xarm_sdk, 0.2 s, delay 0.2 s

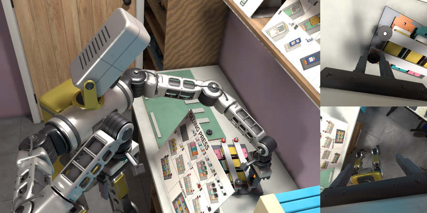R 307 -150 419, 0 0 -100, 0 -100 0, 110. L 556 372 79, 0 0 -100, -78 62 0, 29. Base. Camera 710 -574 1211, -42 62 -66, 80 60 5
right.set_servo_cartesian([307.0, -149.5, 418.6, -180.0, 0.0, 0.0])
right.set_gripper_position(850)
left.set_servo_cartesian([556.2, 371.8, 79.2, 180.0, -0.2, -128.4])
left.set_gripper_position(225)
base.move(0.0, 0.0, 0.0)

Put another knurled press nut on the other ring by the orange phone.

right.set_servo_cartesian([307.0, -149.6, 418.8, -180.0, 0.0, 0.0])
left.set_servo_cartesian([556.2, 371.7, 79.1, 180.0, -0.2, -175.0])
left.set_gripper_position(341)
